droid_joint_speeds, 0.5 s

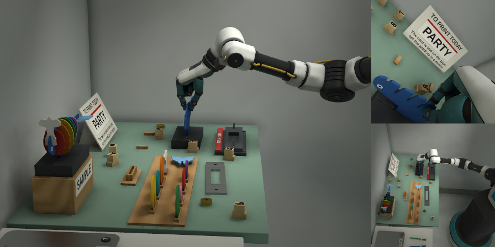R joints 28 59 84 36 -71 16, 509 -644 908, 0 -19 -98, 91 -41 8, 0, tips 16 39 124, 16 53 126, 6 44 65, -10 42 58, -22 41 53. Torso joints 258. Base. Camera 1030 1003 1326, -29 -92 -26, -95 30 0

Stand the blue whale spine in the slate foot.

[-0.03, 0.03, -0.03, 0.08, 0.06, 0.02, 1.00, 0.000, 0.000, 0.000, 0.000, 0.000, 0.000, 0.000, 0.000, 0.000, 0.000, 0.000, 0.000, 0.000, 0.000, 0.000, 0.000, 0.000, 0.000, 0.000]
